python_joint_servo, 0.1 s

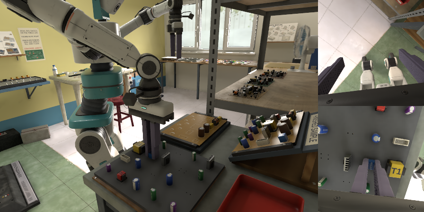R joints 39 120 -70 118 -80 57 137, 220 -541 890, 0 0 -100, -67 74 0, 14. L joints 119 17 -96 86 117 -94 69, 439 39 1119, 0 0 -100, 0 -100 0, 128. Torso joints 375. Base. Camera 170 -1041 1217, 14 93 -34, 99 -16 -4
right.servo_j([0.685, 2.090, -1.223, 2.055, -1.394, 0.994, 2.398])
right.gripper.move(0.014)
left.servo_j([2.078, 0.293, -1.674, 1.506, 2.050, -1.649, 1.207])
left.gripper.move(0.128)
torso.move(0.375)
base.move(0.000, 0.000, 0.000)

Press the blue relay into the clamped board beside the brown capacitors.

right.servo_j([0.720, 2.128, -1.183, 2.066, -1.353, 1.062, 2.369])
right.gripper.move(0.000)
left.servo_j([2.081, 0.292, -1.673, 1.503, 2.052, -1.652, 1.206])
torso.move(0.373)
